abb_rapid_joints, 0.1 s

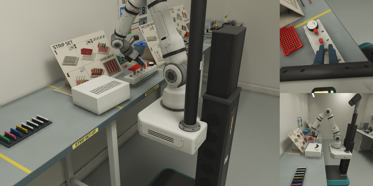R joints 8 20 126 -51 59 -39, 412 -202 948, -24 -64 -73, -93 37 -1, 11. Torso joints 459. Base. Camera -444 1002 1463, 53 -73 -43, -82 -58 -2
MoveAbsJ [8.4,19.7,125.6,-51.2,59.1,-39.4], vmax, fine, tool0;
g_MoveTo 10.6;
Set_torso [458.9];
Set_base [0.0,0.0,0.0];

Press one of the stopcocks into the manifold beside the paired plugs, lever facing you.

MoveAbsJ [8.8,21.2,125.8,-51.3,57.5,-38.8], vmax, fine, tool0;
g_MoveTo 0.0;
Set_torso [457.6];
Set_base [0.1,0.0,0.0];
